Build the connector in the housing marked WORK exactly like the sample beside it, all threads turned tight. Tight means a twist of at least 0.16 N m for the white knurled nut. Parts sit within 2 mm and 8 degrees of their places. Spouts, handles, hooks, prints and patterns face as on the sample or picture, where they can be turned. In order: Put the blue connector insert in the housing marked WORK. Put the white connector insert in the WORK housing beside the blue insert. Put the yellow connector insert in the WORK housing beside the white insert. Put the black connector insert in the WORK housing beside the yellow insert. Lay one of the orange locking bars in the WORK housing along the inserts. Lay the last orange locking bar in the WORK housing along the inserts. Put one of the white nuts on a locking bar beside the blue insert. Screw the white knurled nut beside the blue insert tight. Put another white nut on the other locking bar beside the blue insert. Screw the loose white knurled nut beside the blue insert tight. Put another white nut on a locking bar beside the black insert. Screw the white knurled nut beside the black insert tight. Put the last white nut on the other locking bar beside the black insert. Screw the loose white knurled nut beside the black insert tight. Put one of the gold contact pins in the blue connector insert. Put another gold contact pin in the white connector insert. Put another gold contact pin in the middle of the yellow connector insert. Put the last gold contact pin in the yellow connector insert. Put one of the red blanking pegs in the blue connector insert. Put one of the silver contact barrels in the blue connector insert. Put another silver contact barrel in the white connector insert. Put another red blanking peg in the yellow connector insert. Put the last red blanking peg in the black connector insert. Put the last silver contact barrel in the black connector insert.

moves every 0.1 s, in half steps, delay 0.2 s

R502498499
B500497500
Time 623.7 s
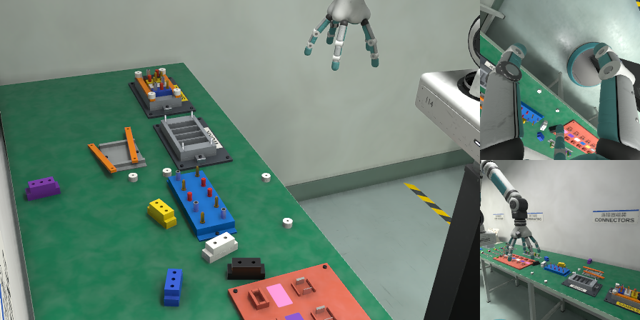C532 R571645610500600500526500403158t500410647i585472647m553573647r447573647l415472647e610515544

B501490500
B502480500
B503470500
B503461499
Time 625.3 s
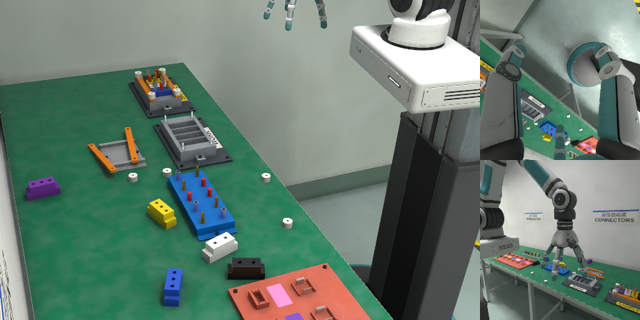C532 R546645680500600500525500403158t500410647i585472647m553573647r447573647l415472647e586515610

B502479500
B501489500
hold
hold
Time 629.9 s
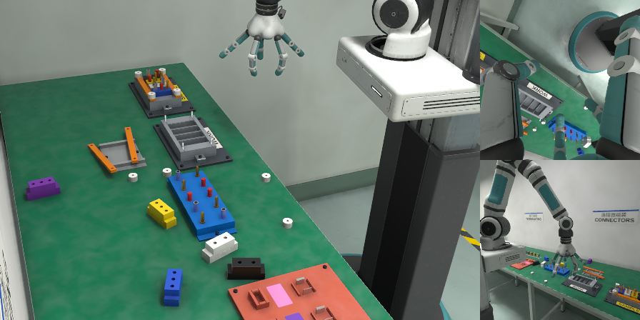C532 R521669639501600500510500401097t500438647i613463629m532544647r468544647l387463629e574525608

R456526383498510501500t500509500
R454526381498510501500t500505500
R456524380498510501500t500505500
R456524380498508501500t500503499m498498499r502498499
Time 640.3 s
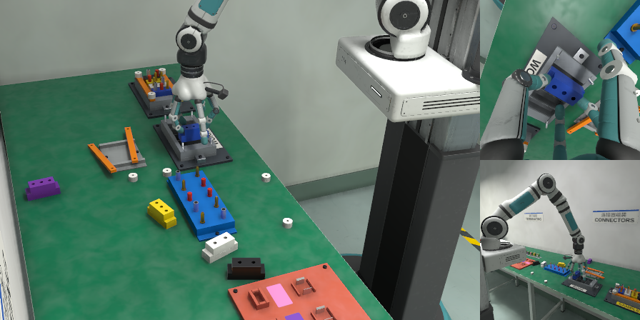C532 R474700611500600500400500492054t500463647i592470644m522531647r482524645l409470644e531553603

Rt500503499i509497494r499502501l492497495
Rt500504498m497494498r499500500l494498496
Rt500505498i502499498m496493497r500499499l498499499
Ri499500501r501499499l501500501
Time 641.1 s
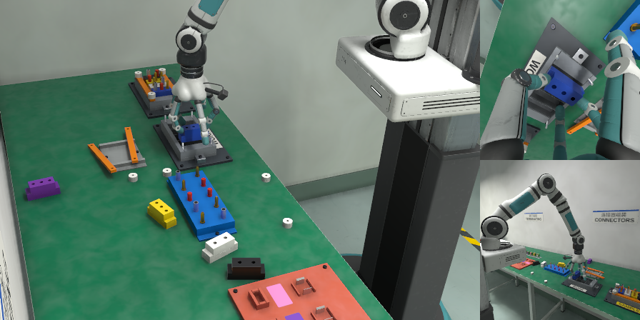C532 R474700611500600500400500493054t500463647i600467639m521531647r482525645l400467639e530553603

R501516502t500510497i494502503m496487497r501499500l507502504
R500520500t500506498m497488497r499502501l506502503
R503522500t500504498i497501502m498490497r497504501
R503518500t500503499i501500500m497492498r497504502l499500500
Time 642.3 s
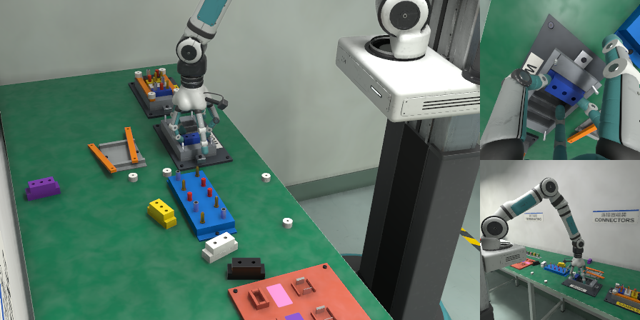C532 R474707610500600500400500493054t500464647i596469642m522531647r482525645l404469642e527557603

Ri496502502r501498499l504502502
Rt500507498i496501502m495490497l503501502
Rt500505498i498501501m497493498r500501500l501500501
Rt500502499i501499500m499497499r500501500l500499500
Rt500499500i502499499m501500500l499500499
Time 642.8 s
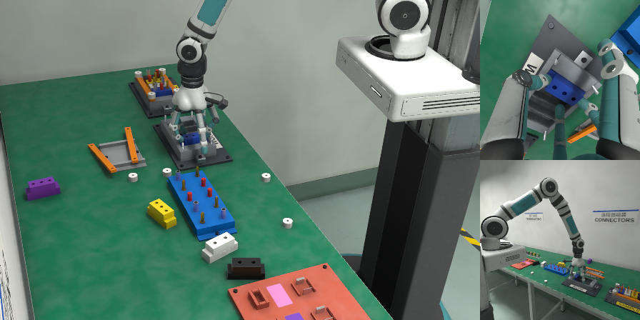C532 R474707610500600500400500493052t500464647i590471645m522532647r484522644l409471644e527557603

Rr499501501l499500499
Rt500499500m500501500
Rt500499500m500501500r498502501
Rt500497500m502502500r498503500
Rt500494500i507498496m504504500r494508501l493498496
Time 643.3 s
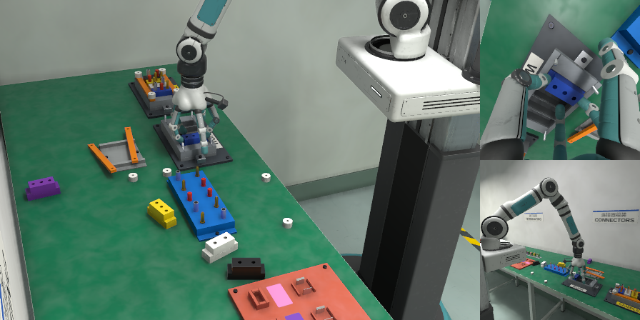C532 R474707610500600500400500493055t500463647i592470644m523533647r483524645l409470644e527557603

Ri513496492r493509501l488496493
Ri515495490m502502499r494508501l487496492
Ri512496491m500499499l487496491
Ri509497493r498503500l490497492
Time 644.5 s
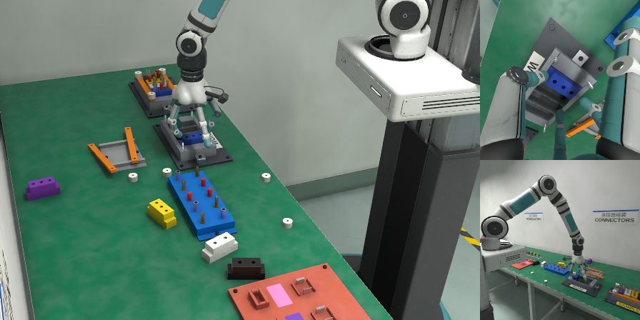C532 R474701610500600500400500490071t500456647i612463630m526536647r475535646l387463629e530553602

R519496413500422500500
R523498402499410498500
R525498398499406498500
R524498396500404500500
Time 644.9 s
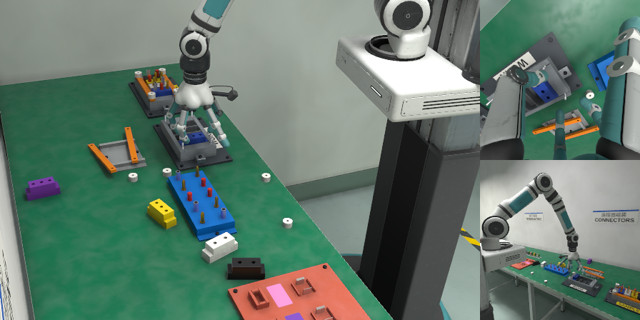C532 R477699595500600500414500448071t500456647i612463630m526536647r475535646l387463629e532550594

R524498396498404501500
R522498395497404500500
R524498396499404498500
R525498395500402500500
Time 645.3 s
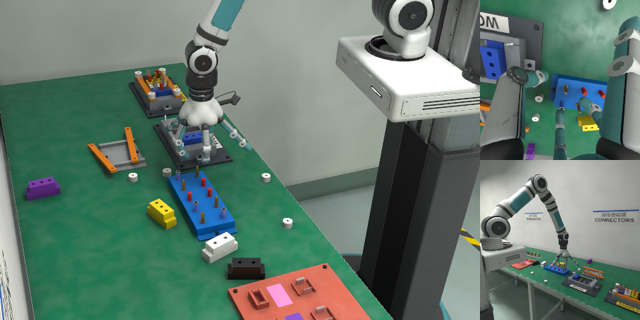C532 R483699572500600501471501404071t500456647i612463630m526536647r475535646l387463629e535549582

R524498396498402501500
R524498396497404500500
R524498396499404498500
R524498396499404498500
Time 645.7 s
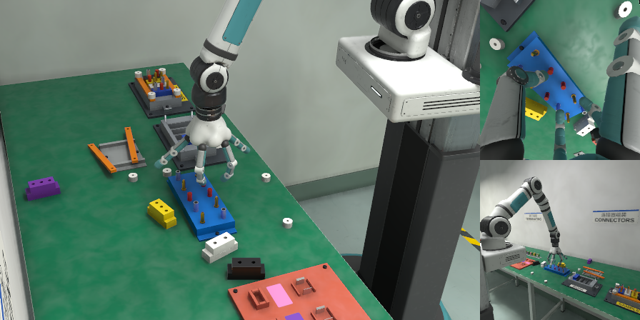C532 R488698549500600501544501410071t500456647i612463630m526536647r475535646l387463629e538549569

R523498399497404500500
R523498402497408500500
R521498406498412501500
R520500417500422500500
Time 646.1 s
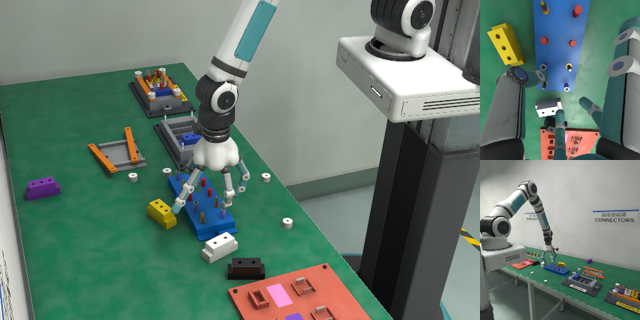C532 R493698525500600501593500463071t500456647i612463630m526536647r475535646l387463629e542552557

R516502432499434498500
R513512452497452500500
R508522468497468500500
R505526484500484500500
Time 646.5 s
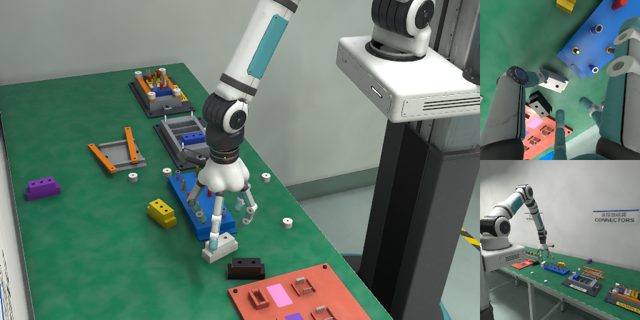C532 R497699506500600501597499522071t500456647i612463630m526536647r475535646l387463629e545556547

R502522493498494501500
R502514499
R502506503
R501502504500500500500
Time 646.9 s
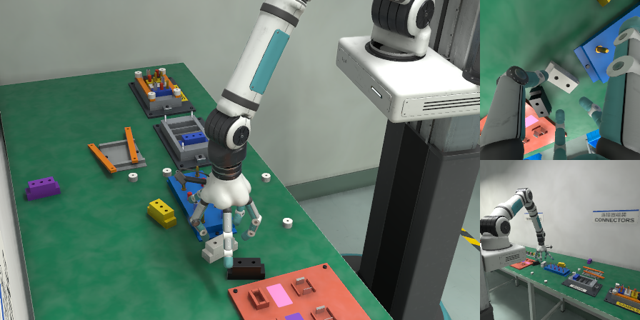C532 R498704501500600500593500538071t500456647i612463630m526536647r475535646l387463629e544561543

hold
hold
hold
hold
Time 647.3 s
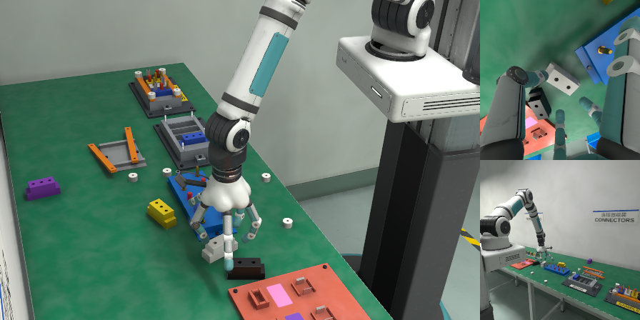C532 R498706501500600500593500538071t500456647i612463630m526536647r475535646l387463629e544561543

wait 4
R500500503t500498499m501501500r499502500
R498504501
R498512501
R500520500
R500522500
R501518502
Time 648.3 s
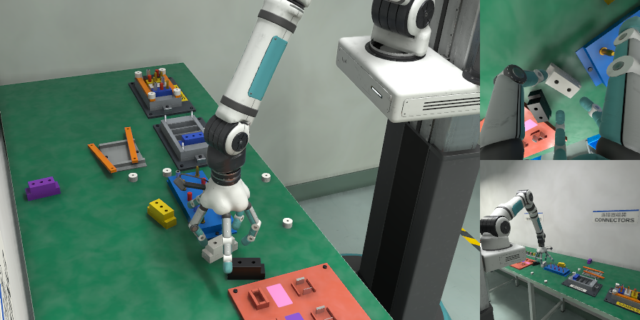C532 R498708501500600500593500538075t500454646i612463630m527537647r474537646l387463629e543563542

R502510503
R502504503
hold
hold
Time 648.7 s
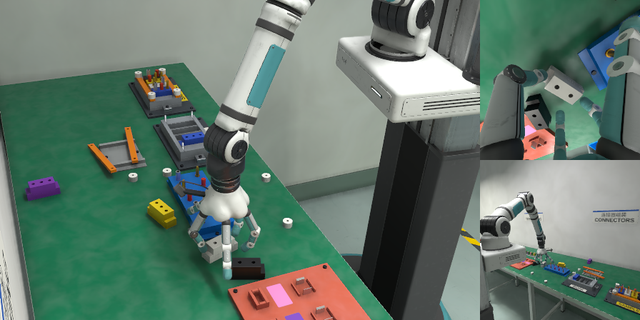C532 R498712501500600500593500538075t500454646i612463630m527537647r474537646l387463629e542566541

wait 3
Rt500503500m498497500r501498500
Rt500506500m496495500r503495500
Rt500509500m494492500r505492500
Rt500504500m497496500r502497500
Rt500504500m497496500r502497500
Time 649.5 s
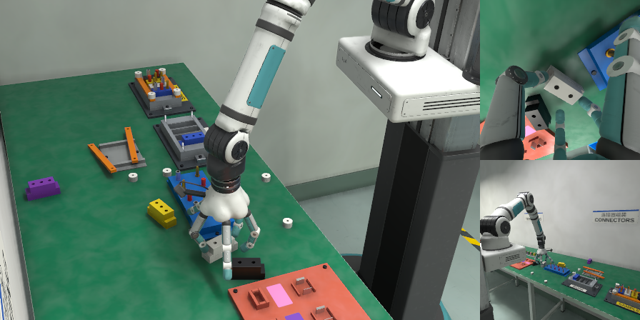C532 R498712501500600500593500538068t500458646i612463630m525533647r475534646l387463629e541566541

Rt500501500m499499500r500500501
Rt500513496i499501501m493490496r507491497l502501502
Rt500524489i496501504m487481491r513483492l505502504
Rt500530485i493502506m483476487r516479488l507502506
Rt500524488i492502506m486476488r509487493l506502505
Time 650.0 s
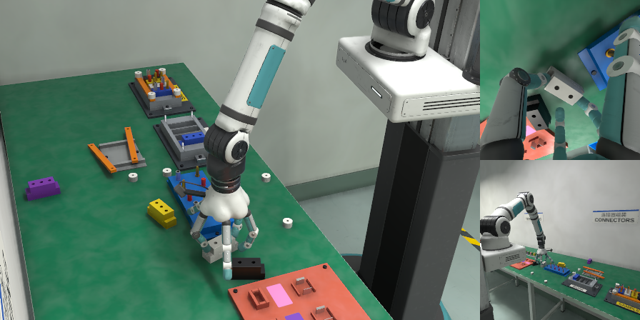C532 R498712501500600500593500538059t500463646i612463630m522531647r478529646l387463629e542566541

Rt500521491i494502505m490475490r503496499l506502505
Rt500517494i494502505m494475492r499503503l506502505
Rt500514495i494502504m496477493r498505504l506502504
Rt500511497i496501503m497479494r497506504l506502504
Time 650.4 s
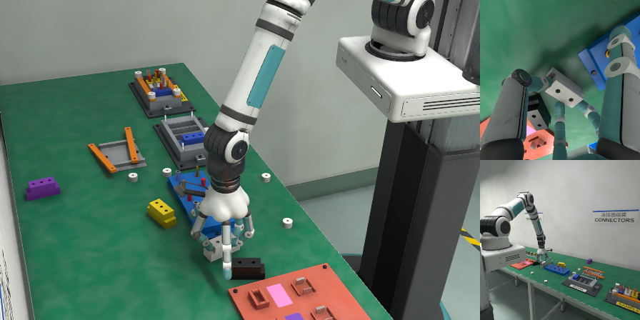C532 R498712501500600500593500538042t500468644i604466637m518534646r491512638l395466636e542566541

Rt500507497i498501501m497483495r495507503
R500496503t500504499i497501502m498487497r493508504l506502503
R500492503t500503499i499501501m499490497r493508503
R500478503500502500500i499501501
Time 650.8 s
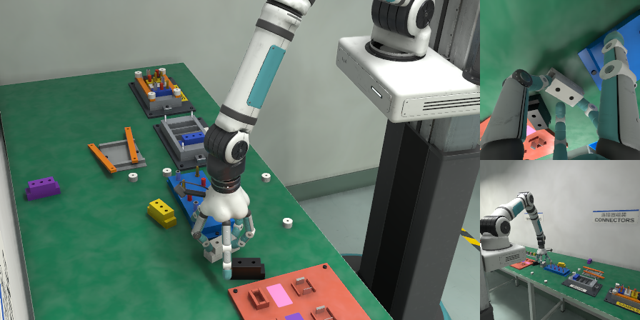C532 R498712501500600500593500538047t500466646i599467640m521533647r488518642l401468640e542566541

R501460504i500500499m496490497r498502500l504501502
R499442511498508501500t500508497i502499498m494489496r501498499
R495432524498518501500t500512496i501500499m492486495r504495498
R492434546500536500500t500514495i496501502m491485495r504494498l502501501
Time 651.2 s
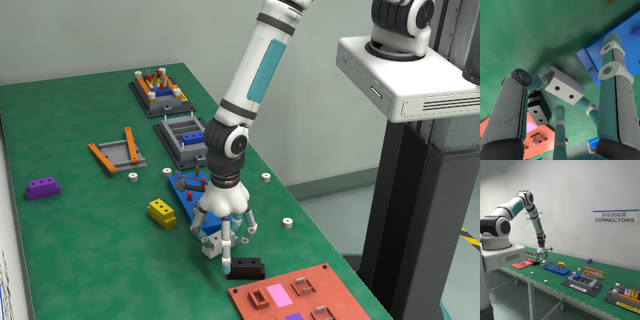C532 R498707501500600500593500537055t500463647i597469642m523531647r481525645l407470643e543563543

R487446568502556499500m491485494l502501501
R481464587502574499500i495502503m492485495
R478480603500586500500t500510496i496502502m494486495r500501500
R477492611500592500500t500508497i496501502m496487496r498503501
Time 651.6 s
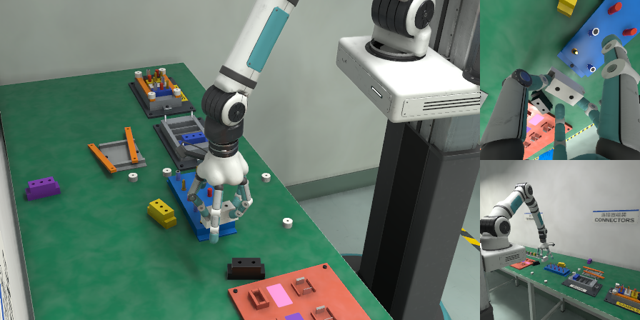C532 R496694510500600500599500510050t500465646i595469642m522532647r485520643l410471645e546552551

R478496615500594500500t500506498m496488497r498504502
R478498615500594500500i497501501m497488497
R476498614502594499500m496488497
R476500614503596500500
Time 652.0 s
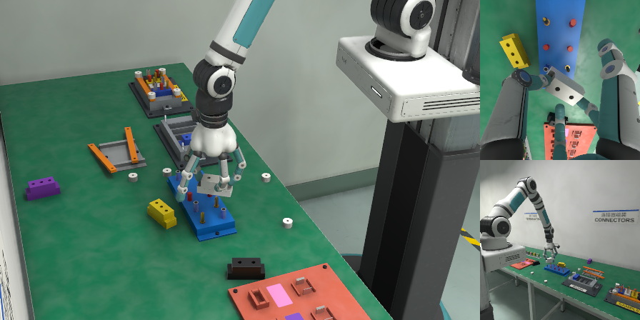C532 R490692534500600499583499445051t500465646i591470645m522532647r484522644l410471645e543547563

R476500614503596500500
R476498614500594500500t500506498m495490497r499501500
R476498614500594500500
R476498614503594500500
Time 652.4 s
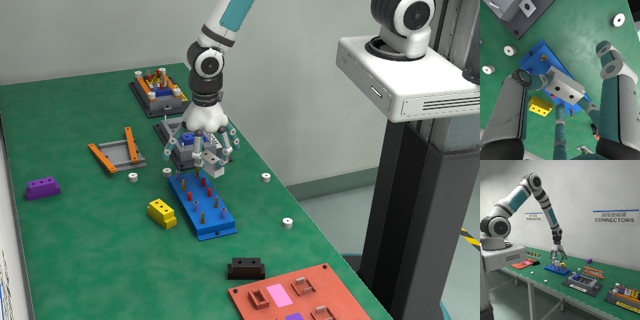C532 R484692559500600500525500403053t500464646i589471645m523531647r484523645l410471645e539545576

R476498614503594500500m494489496
R478498613500594500500t500507498m493488496r500499500
R477498611500594500500t500508498
R479498607502590499500t500509497r501498499
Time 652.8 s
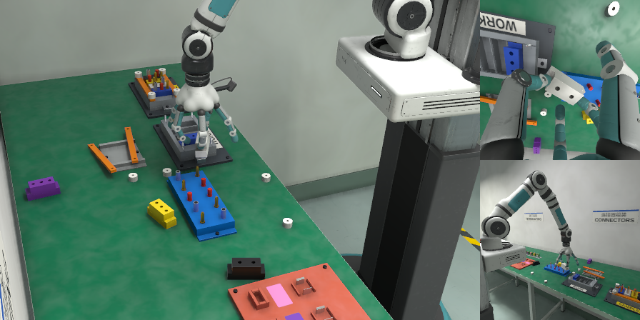C532 R479692584500600500454500411053t500464646i589471645m523531647r483524645l410471645e537546589

R480498599503582500500m495489496r501499499
R483500583503570500500t500508498m496489497
R489504564500554500500t500507498m497490497r499501501
R491512544500538500500
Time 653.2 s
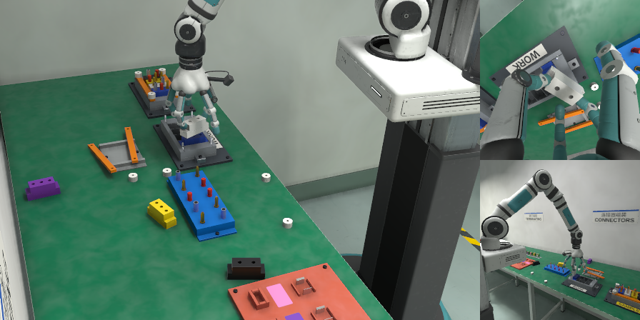C532 R473692607500600500408500460052t500464647i589471645m521531647r483523644l410471645e535548601

R495522526503524500500t500507498r499502501
R500528513503512500500t500506498i501499500m497491497
R501526504t500505498i502499499r499502500l499500499
R501520502i503499498l497499499
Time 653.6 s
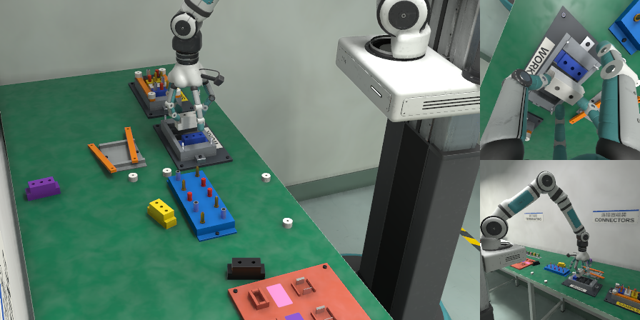C532 R471695618501600500400501491053t500464647i589471645m522531647r483524645l410471645e532552606

R500510500i504499498l496499498
R502504499t500509497i502499499m495490496r501498499l498499499
Rt500512496m493487496r503496499l501500500
Rt500514495i498501501m493486495r504495498l502501501
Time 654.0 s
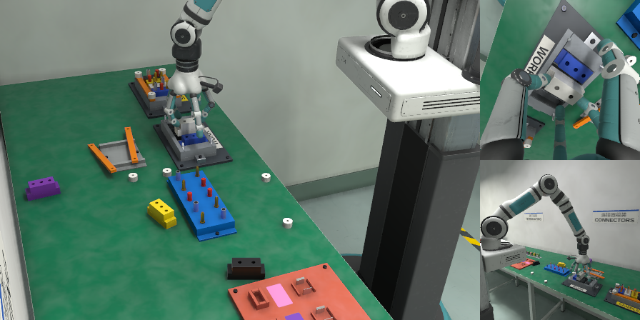C532 R471700619501600500400501492055t500463647i591470644m522531647r482525645l408470644e530555607

Ri497501501l502501501
Rt500511496m494486495r501499499l502501501
Rt500509497i498501501m495487496r499501501
Rt500507497m496488496r498502501
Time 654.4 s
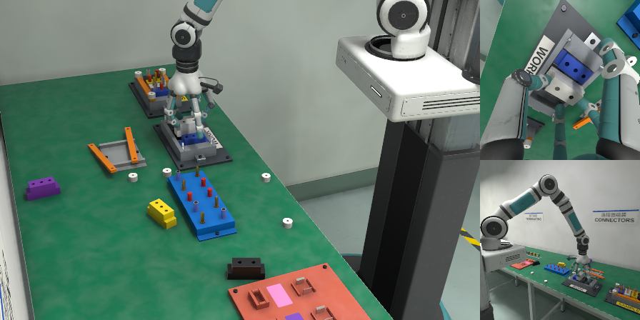C532 R471700618500600500400501492050t500465646i590471644m522531647r485521643l409471644e529555607

Rt500507498m496489497r498503501
Rt500506498
Rt500508498m495488497
Rt500509497m495488496r500499500
R502498499t500510497m495487496
R503498498t500509497m495488496
hold
Rt500508497m496489496r500501500
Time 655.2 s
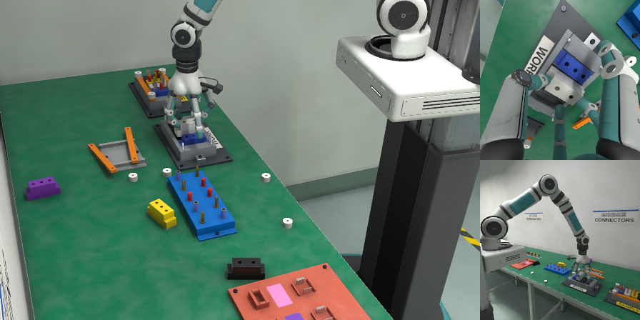C532 R471700618500600500400501492052t500464647i589471645m522531647r483523644l410471645e529555607

Rt500507498
Rm497490497r499502501
R501500502m496490497
R501502502m495489496r499500500
R501508502
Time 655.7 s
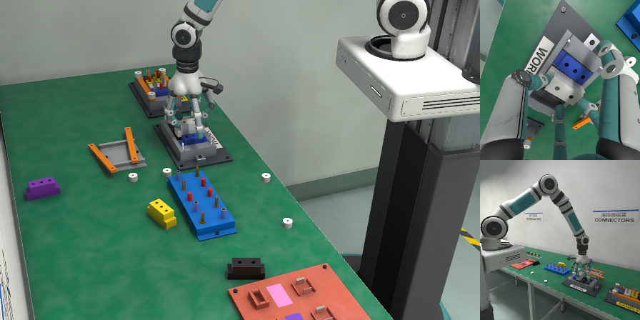C532 R471700618500600500400501492053t500464647i589471645m522531647r483523644l410471645e530555607

R503514500m496490497
R503518500
R502520499
R502520499
